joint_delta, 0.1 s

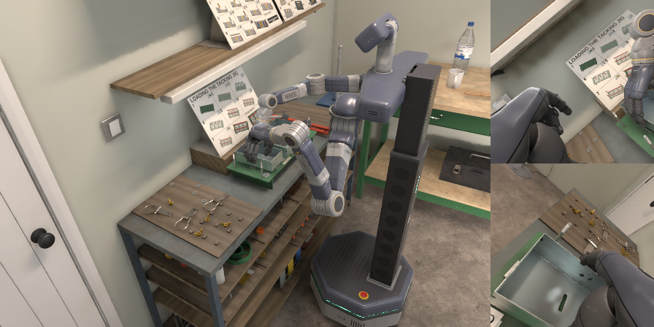R joints -14 83 -82 54 96 -59 -29, 454 240 114, 0 -1 -100, -3 100 -1, 96, tips 16 -9 123, 21 108 122, 4 104 126, -12 104 122, -28 106 101. L joints 98 55 -23 112 97 -98 -18, 329 430 311, 46 -13 -88, -85 23 -48, 51, tips 15 -2 124, 14 -92 125, 6 -44 74, -10 -40 66, -21 -39 59. Torso joints 576. Base. Camera -330 1395 1038, 50 -66 -57, -83 -56 -7

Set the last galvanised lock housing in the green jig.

R499492499499495506497490t496525502i500479506m500482501r500490501l500497502 Lt500500500m500500500r500500499l500499500
